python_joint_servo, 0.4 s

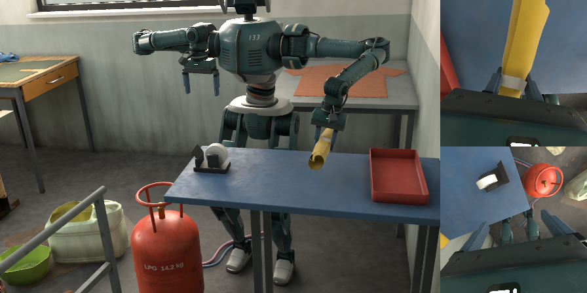R joints 101 20 -82 98 -78 100 -101, 415 -31 267, 0 0 -100, 0 -100 0, 110. L joints 105 82 -115 102 98 -75 22, 397 419 103, 1 -16 -99, 7 -98 16, 42. Torso joints 424. Base. Camera 1859 790 769, -81 -43 -40, -44 90 -7
right.servo_j([1.770, 0.353, -1.440, 1.707, -1.357, 1.740, -1.757])
right.gripper.move(0.110)
left.servo_j([1.824, 1.434, -2.011, 1.787, 1.717, -1.315, 0.379])
left.gripper.move(0.042)
torso.move(0.424)
base.move(0.000, 0.000, 0.000)

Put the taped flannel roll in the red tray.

left.servo_j([1.772, 1.478, -1.954, 1.438, 1.750, -1.383, 0.066])
left.gripper.move(0.033)
